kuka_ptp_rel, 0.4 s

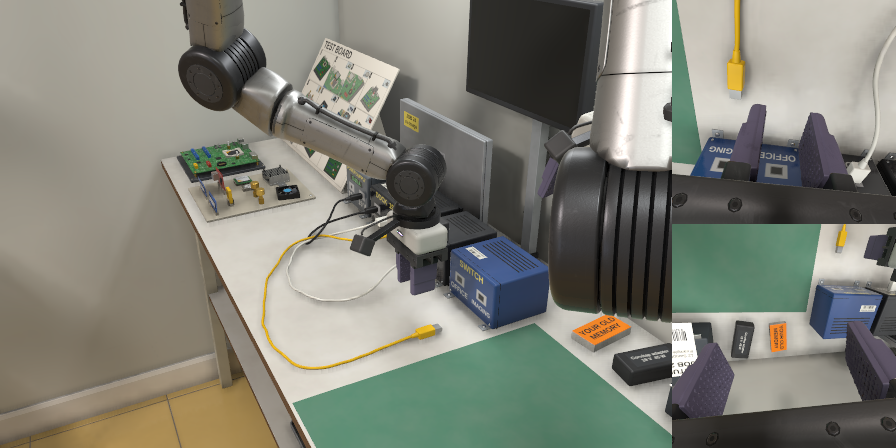R joints -36 12 -6 136 23 -95 26, 170 -190 274, 0 29 -96, 21 94 28, 94. L joints 13 22 -81 88 18 -69 46, 213 63 72, 0 0 -100, 49 87 0, 31. Torso joints 658. Base. Camera -518 -371 604, 70 56 -45, 61 -79 -5

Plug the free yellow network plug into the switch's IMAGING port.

R: PTP_REL {A1 0.05, A2 -0.02, A3 -0.04, A4 -0.02, A5 -0.02, A6 -0.01, A7 0.01}
L: PTP_REL {A1 -3.40, A2 -2.70, A3 -1.29, A4 -0.23, A5 -4.54, A6 -1.32, A7 3.19}
